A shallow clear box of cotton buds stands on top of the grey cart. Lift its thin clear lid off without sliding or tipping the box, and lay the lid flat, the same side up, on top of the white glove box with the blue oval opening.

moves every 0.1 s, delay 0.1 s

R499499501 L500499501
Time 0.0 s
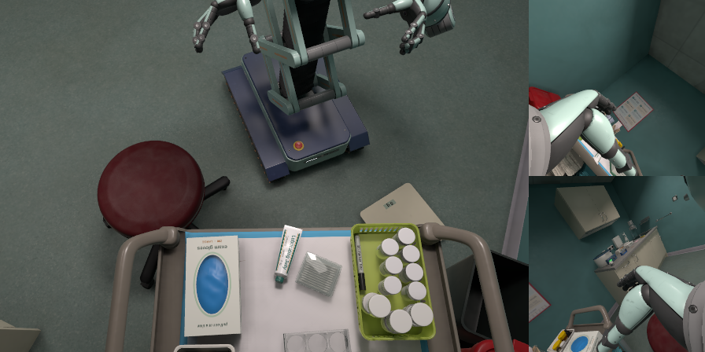C568 R481660388497540409400494501096t515488623i521606624m504606625r487607622e436614456 L567671413418495443444520580096t515512623i521394624m504394625r487393622e635741492

Rm500498500
R499499502i498500500m500481499r500489501
Ri496500500m500456485r500458494
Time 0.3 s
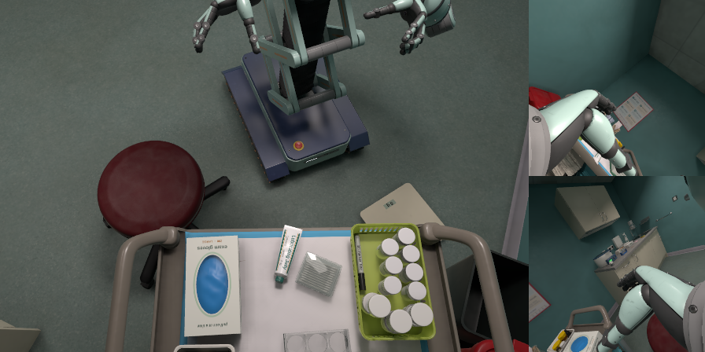C568 R481660388497540409400494501096t515488623i521606624m504605625r487606622e436614456 L567671413418495444444520580096t515512623i521394624m504394625r487393622e635741492

Ri495500500m502445462r502437467
Rm502459456r503449447
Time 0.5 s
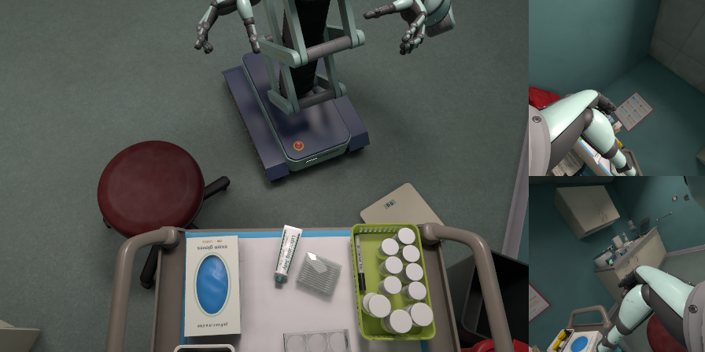C568 R481660388497540409400494501086t515488623i518605624m504572617r487577620e436614456 L567671413418495444444520580096t515512623i521394624m504394625r487393622e636741492

Ri498500500m502482469r502478457
Rr501496479
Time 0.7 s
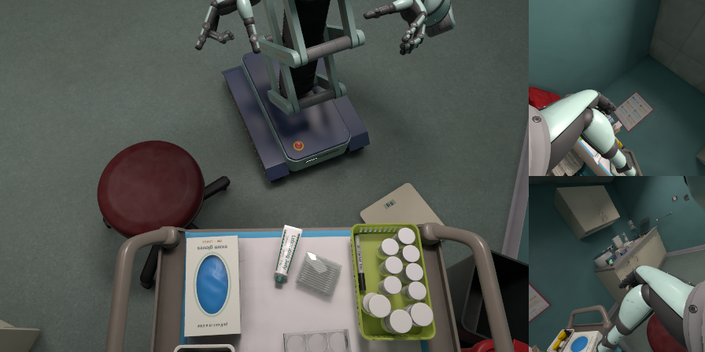C568 R481660388497540409400494501072t515488623i516604624m506545585r490540580e436614456 L567671413418495444444520580096t515512623i521394624m504394625r487393622e636741492

Rm500499494r500499493
Rm500500495r500500495
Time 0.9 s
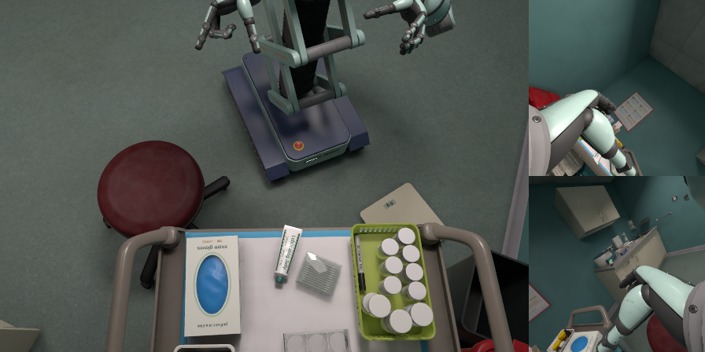C568 R481660388497540409400494501072t515488623i516605624m506543578r490540570e436614456 L567671413418495444444520580096t515512623i521394624m504394625r487393622e636741492

R497503496500499500500
R494509489501497499500
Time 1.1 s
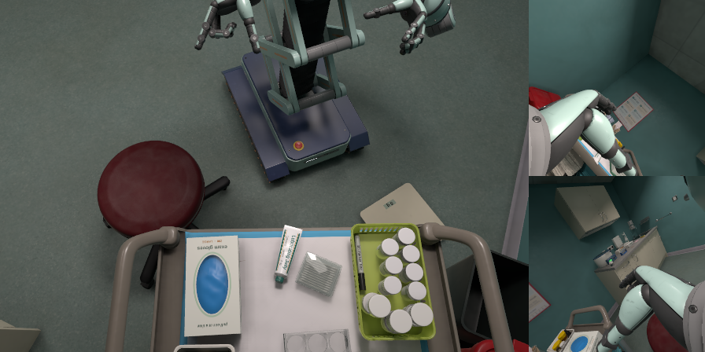C568 R481660388497540409400494501072t515488623i515605624m506543575r490540567e436614456 L567671413418495444444520580096t515512623i521394624m504394625r487393622e636741492

R490515481502493497500
R487517476504489494500
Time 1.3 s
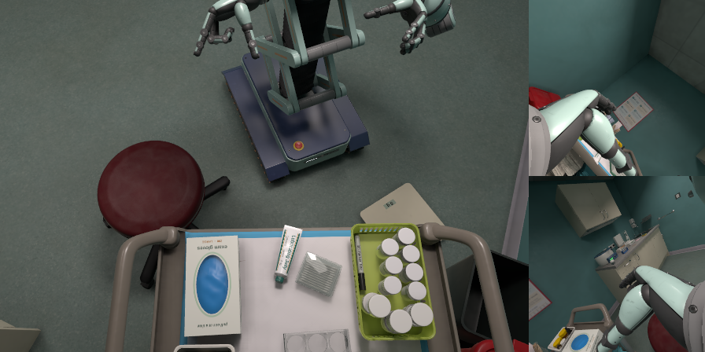C568 R479663385500541409400495498072t515488623i515605624m506543574r490540566e434616455 L568671413418495444444520580096t515512623i521394624m504394625r487393622e636741492

R487517475505485493500 L498499502
R488514478506483493500 L498499502
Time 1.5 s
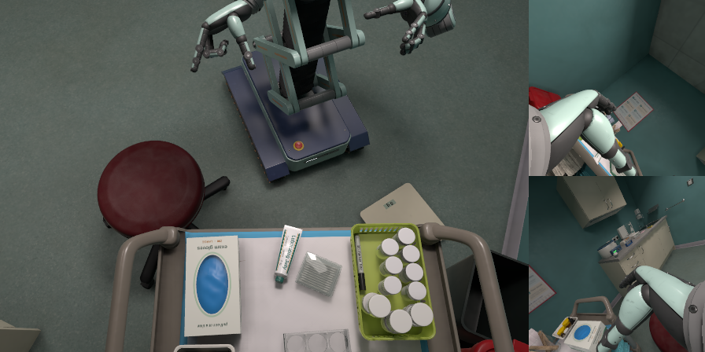C568 R477667379510544411401500489072t515488623i515605624m506543574r490540566e427623455 L568671413418495444444520580096t515512623i521394624m504394625r487393622e636741492

R490512480505483494500
R490512479505483494500
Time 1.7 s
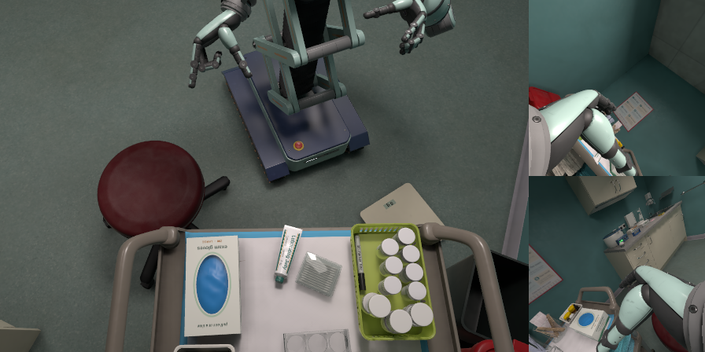C568 R476670375523547415403506476072t515488623i515605624m506543574r490540566e418633456 L567671413418495444444520580096t515512623i521394624m504394625r487393622e636741492

R490513478504483494500e479545500
R491513476504483494500e486535501
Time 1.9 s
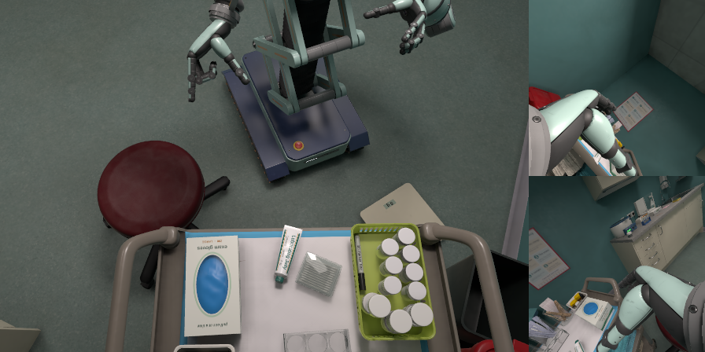C568 R476673370536549421407511465072t515488623i515606624m506543574r490540566e411645457 L567671413418495444444520580096t515512623i521394624m504394625r487393622e635741492

R493514475503483494500e493523500
R496515474503482495500
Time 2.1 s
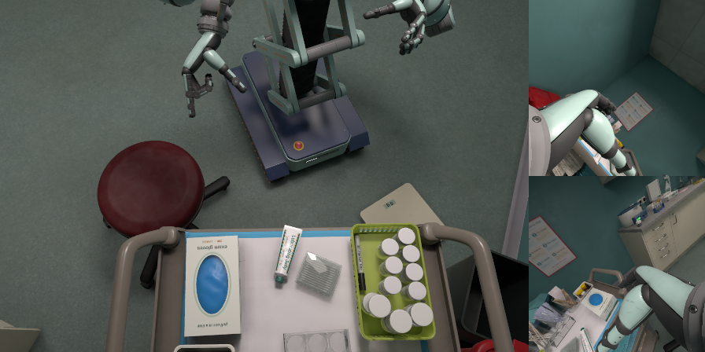C568 R476676364548549427413516454072t515488623i515606624m506543574r490540566e407653459 L567671413418495444444520580096t515512623i521394624m504394625r487393622e635741492

R499516471503482496500
R501517468503481496500
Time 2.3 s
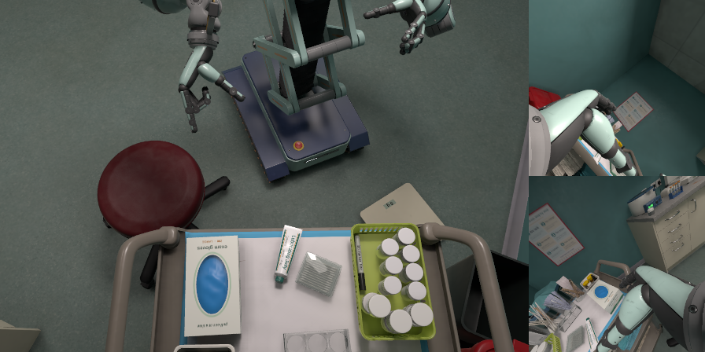C568 R476679359559549435420520443072t515488623i515606624m506543574r490540566e405655461 L567671413418495444444520580096t515512623i521394624m504394625r487393622e635741492

R503518467502482497500
R504518468501483498500e506553460
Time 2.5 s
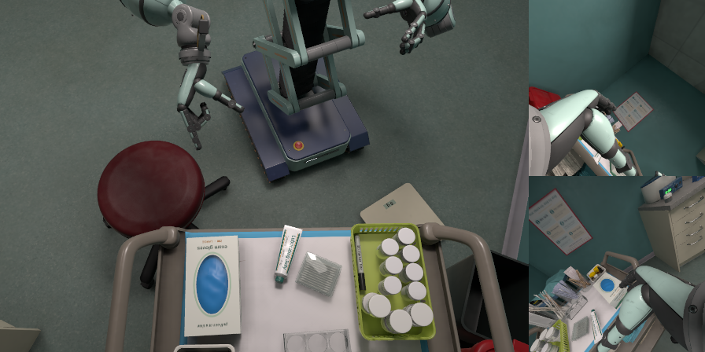C568 R477683351568548445429523433072t515488623i515606624m506543574r490540566e405657460 L567671413418495443444520580096t515512623i521394624m504394625r487393622e635741492

R504518467501485499500e510576454
R507519465500486499500e521590447
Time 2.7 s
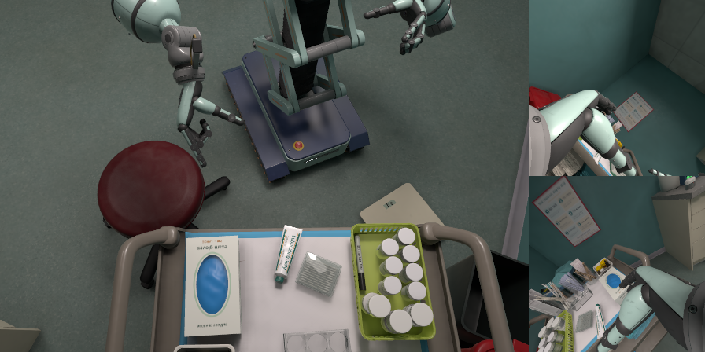C568 R479686344575548454438525426072t515488623i515606624m506543574r490540566e406663455 L567671413418495443444520580096t515512623i521394624m504394625r487393622e635741492

R511521463500486500500e534594445
R518520460498485503500
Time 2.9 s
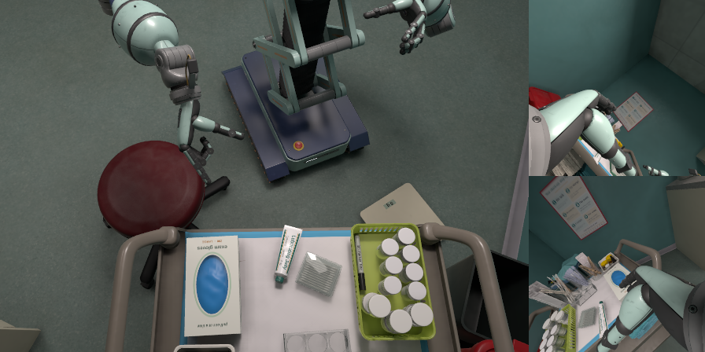C568 R481690337579548461446526420072t515488623i515606624m506543574r490540566e408677447 L567671413418495443444520580096t515512623i521394624m504394625r487393622e635741492

R523520457497486505500
R528521457497488508500
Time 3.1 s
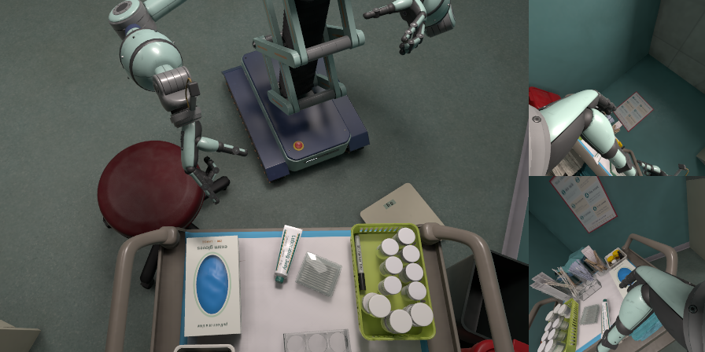C568 R485695328582549470454524414072t515488623i515606624m506543574r490540566e415692437 L567671413418495443444520580096t515512623i521394624m504394625r487393622e635741492

R529521459496491511500
R531522461496494514500
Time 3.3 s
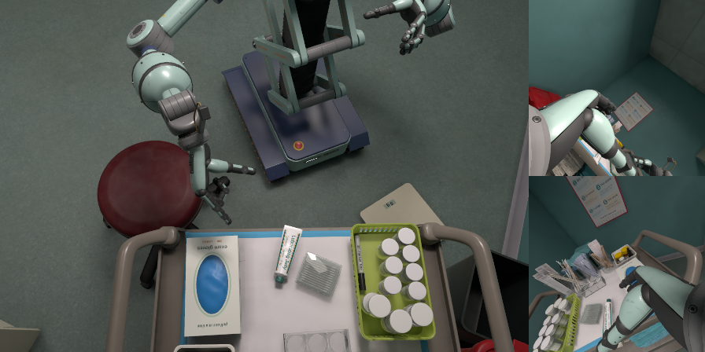C568 R491699319581554476461520410072t515488623i515606624m506543574r490540566e425700427 L567671413418495443444520580096t515512623i521394624m504394625r487393622e635741492

R532524463496497516500
R532525467496499517500
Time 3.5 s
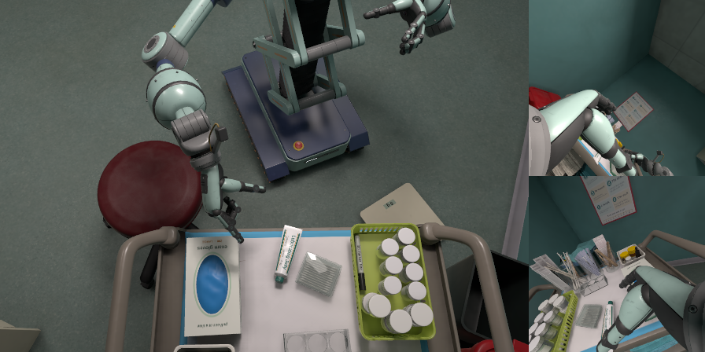C568 R498705311576561479463514408072t515488623i515606624m506543574r490540566e435702419 L567671413418495443444520580096t515512623i521394624m504394625r487393622e635741492

R532527471496501518500
R528527478497502515500
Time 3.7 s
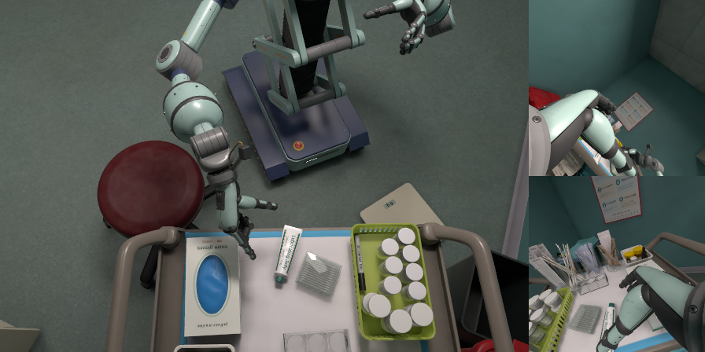C568 R504711304569569478463507407072t515488623i515606624m506543574r490540566e444702413 L567671413418495443444520580096t515512623i521394624m504394625r487393622e635741492

R523527484498502509500
R516523490498502505500
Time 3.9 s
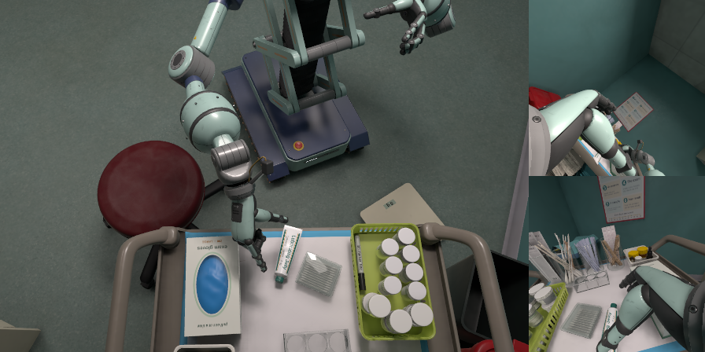C568 R510717299561575476462502408072t515488623i515606624m506543574r490540566e453702409 L567671413418495443444520580096t515512623i521394624m504394625r487393622e635741492

R511518494
R505510498
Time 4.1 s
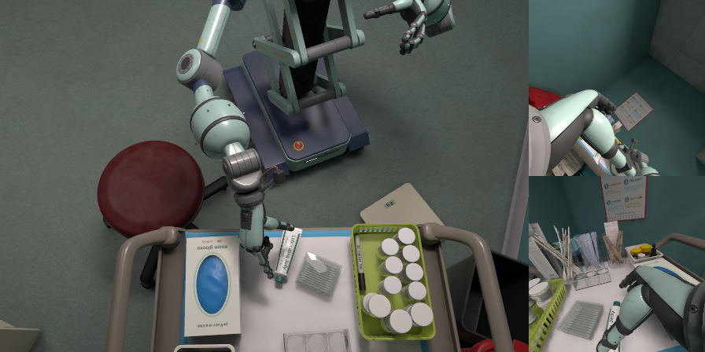C568 R513722297559577475461500408072t515488623i515606624m506543574r490540566e458703408 L567671413418495443444520580096t515512623i521394624m504394625r487393622e635741492

hold
hold
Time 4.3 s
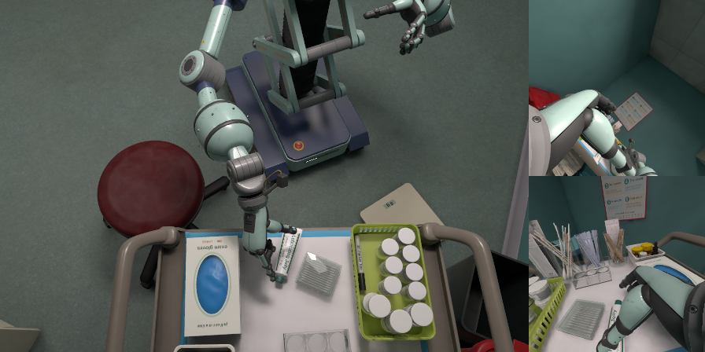C568 R515724296559577475461500408072t515488623i515606624m506543574r490540566e459704408 L567671413418495443444520580096t515512623i521394624m504394625r487393622e635741492

hold
hold
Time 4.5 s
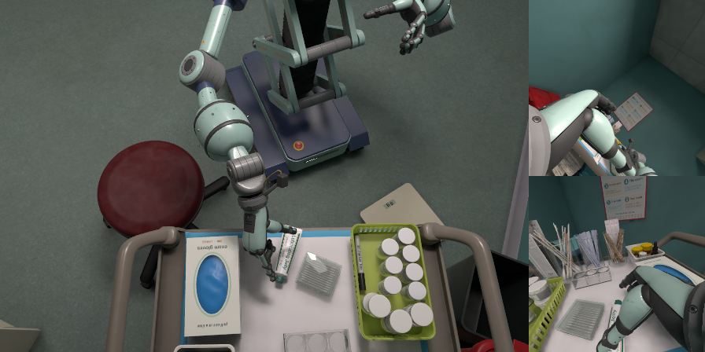C568 R514724296559577475460500408072t515488623i515606624m506543574r490540566e459704408 L567671413418495444444520580096t515512623i521394624m504394625r487393622e635741492

hold
hold
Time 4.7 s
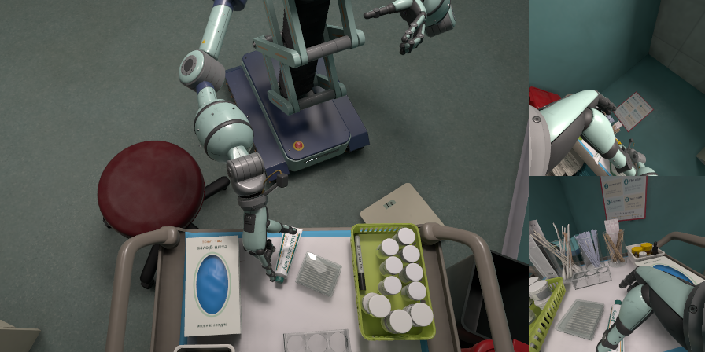C568 R514724296559577475460500408072t515488623i515606624m506543574r490540566e459704408 L567671413418495444444520580096t515512623i521394624m504394625r487393622e635741492

R499498504
hold
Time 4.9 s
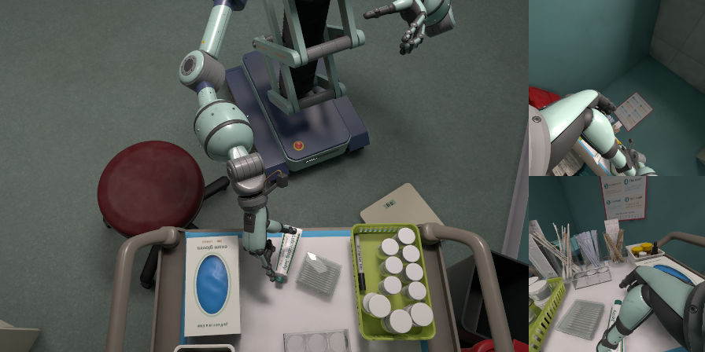C568 R514724296559577475460500408072t515488623i515606624m506543574r490540566e459704408 L567671413418495444444520580096t515512623i521394624m504394625r487393622e635741492

R499498503
hold
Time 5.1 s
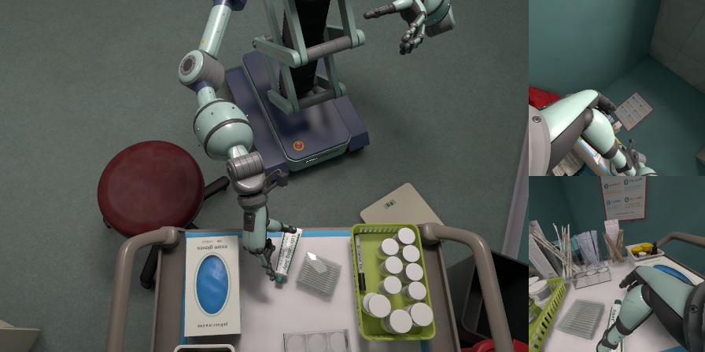C568 R514724297559577474460500408072t515488623i515606624m506543574r490540566e459704408 L567671413418495444444520580096t515512623i521394624m504394625r487393622e635741492

hold
R506502500t500501500i500499500
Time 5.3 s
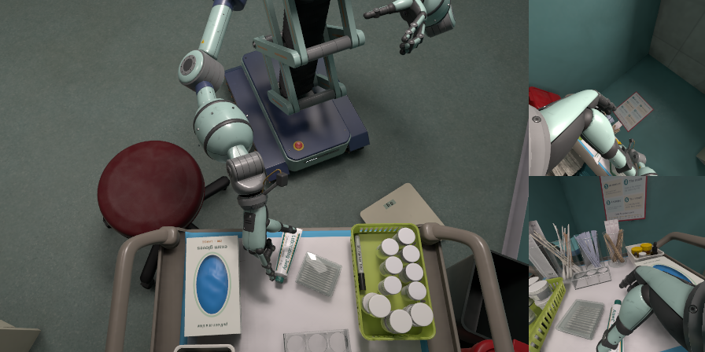C568 R514724297559577474460500408072t515488623i515606624m506543574r490540566e459704408 L567671413418495444444520580096t515512623i521394624m504394625r487393622e635741492

R513506497500499499500t500506502i500494502m500500499r500500499
R521510494t500501500i500499500m500500501r501500500
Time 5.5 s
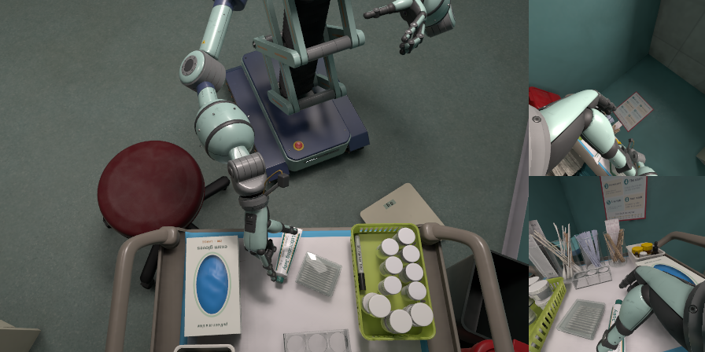C568 R516724296559577475461500408071t515489623i516604624m506543574r490540566e460704407 L567671413418495444444520580096t515512623i521394624m504394625r487393622e635741492

R524512493500499500500t500501500i500499500m500500501r501500500
R525513494500499500500r500500501
